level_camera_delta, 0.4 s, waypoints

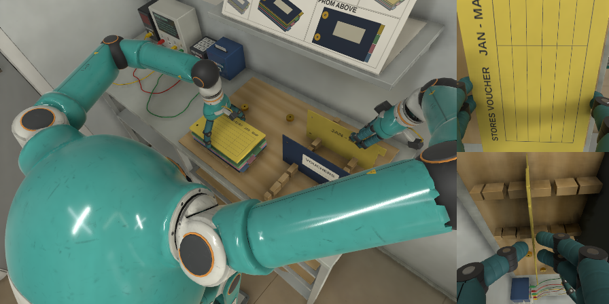R 245 643 474, -35 87 36, -71 1 -71, 9, tips 0 -14 144, 12 12 146, -12 12 146. L -129 715 597, 3 100 1, -73 3 -68, 126, tips 0 71 146, 12 -72 146, -12 -71 146. Base. Camera 786, -13 81 58, 99 16 0

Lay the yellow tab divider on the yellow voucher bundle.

R496512506500500500499t500500501i500501500m500501500 L500516500500500500485t500481505i500514504m500514504
